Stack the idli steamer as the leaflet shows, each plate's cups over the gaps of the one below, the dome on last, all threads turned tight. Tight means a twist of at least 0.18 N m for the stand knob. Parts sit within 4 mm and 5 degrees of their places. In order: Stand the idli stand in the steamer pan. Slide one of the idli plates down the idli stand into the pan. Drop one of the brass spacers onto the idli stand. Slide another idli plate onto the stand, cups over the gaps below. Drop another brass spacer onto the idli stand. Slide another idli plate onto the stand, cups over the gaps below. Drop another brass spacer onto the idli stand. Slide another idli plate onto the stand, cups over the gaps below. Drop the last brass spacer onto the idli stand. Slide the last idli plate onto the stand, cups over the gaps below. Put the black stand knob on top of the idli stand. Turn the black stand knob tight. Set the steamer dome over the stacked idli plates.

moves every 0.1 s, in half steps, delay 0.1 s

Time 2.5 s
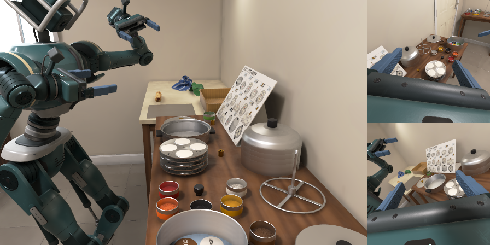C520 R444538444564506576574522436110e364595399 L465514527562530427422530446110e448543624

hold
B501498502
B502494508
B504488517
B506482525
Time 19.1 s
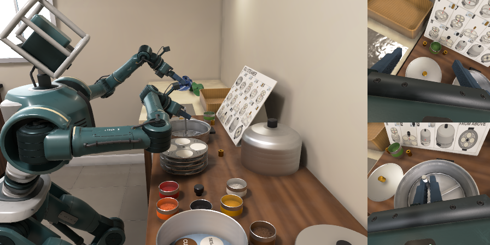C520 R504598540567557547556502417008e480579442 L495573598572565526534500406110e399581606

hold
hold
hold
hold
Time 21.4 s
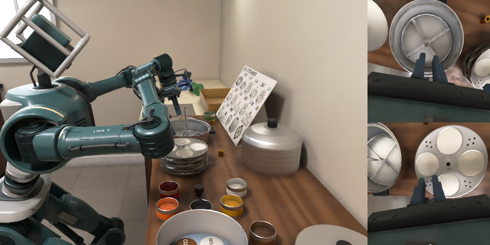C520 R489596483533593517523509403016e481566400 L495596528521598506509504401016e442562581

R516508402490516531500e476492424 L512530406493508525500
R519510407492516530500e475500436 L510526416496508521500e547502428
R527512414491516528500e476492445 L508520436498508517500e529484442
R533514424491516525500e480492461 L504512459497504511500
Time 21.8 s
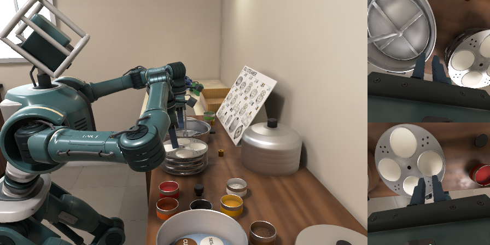C520 R493599462513599507510506401016e476564385 L497602509503600502502502400016e452561566

R529512445492512518500 L504504482
R520508466495506512500
R510504485 L500500500
R503502496498502501500
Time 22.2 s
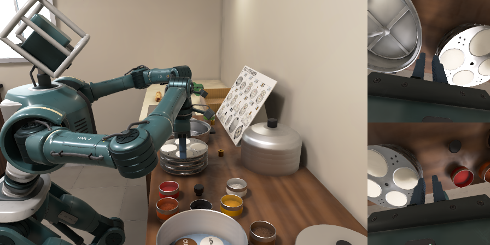C520 R499601451500600502502502400016e474565382 L498603505500600501501501400016e453560564

hold
hold
R501506502 L500508500
R500514504 L501516497499500503500
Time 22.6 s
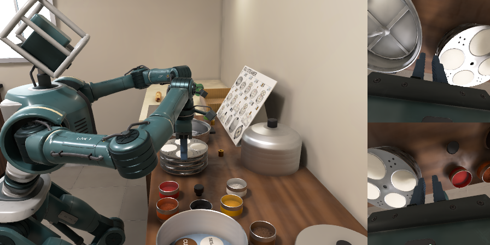C520 R499601451500600501502501400016e474565382 L498603505500600501501500400016e453561564

R500522504502500499500 L501522497
R502524503 L501524497
R501520502 L500520500
R499514503 L500514500
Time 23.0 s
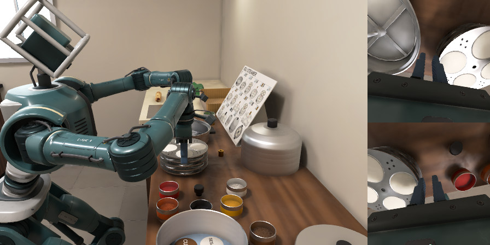C520 R499606452501600502502502400016e474567382 L498608505499600500501500400016e454563564

L500508500
hold
hold
hold
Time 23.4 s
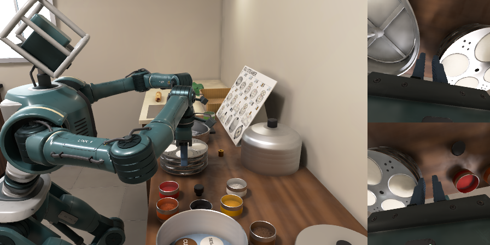C520 R499607452501600502502502400016e474567382 L498610505499600500501500400016e454564564

R501500502 L500498496
R501500506 L502498492
R500500509 L501498490
R499500507498500501500 L501498493
R499494507 L501492493497502499500
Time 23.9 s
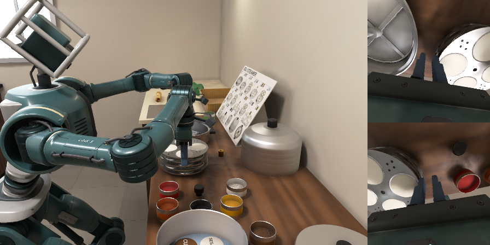C520 R499607453501600501501501400015e475567383 L498609504499600501502501400015e454563563

R499484510 L500482496
R499466523 L500464509497500499500
R501450538e511458535 L500450525
R502438561503496501500e513444552 L501438547498498501500
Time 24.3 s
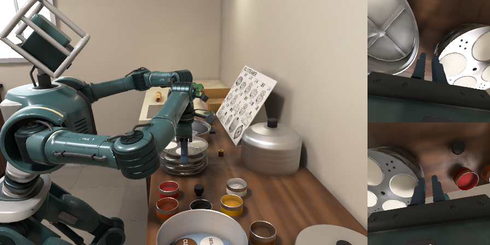C520 R499602455500600500501500400015e476563387 L498604506499600500501500400015e453561565

R502430577e513436568 L501432564e471454535
R504430585502496499500e509434577 L502430572497498499500e462440538
R504434589e507446586 L500434578e460448539
R504450597e503454590 L500448582497498499500e462466538
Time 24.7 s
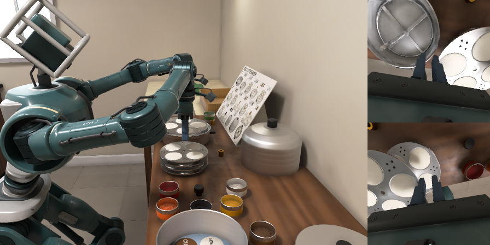C520 R500588470500600500503500400015e479550404 L499590521499600500503500400015e445550573

R504466601504496500500e496456594 L502466589e460472539
R503480608 L503482595498498501500e461486540
R504492610502496499500 L503492599e465500540
R505500612 L503498599500498500500
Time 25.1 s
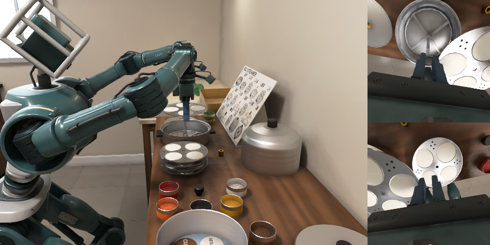C520 R501582492499600500505500400015e477543426 L499584542499600500505500400015e437547581

R504504605 L502502593
R500510582504498500500 L502508570
R498516558 L501516547
R500516532503498498500 L502516520497500499500
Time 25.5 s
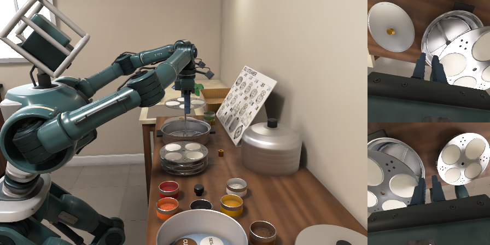C520 R502583509499600500506500400015e474545442 L499585560499600500506501400015e433549586

R500514516 L502512503
L500506496
L499502494500500500500
hold
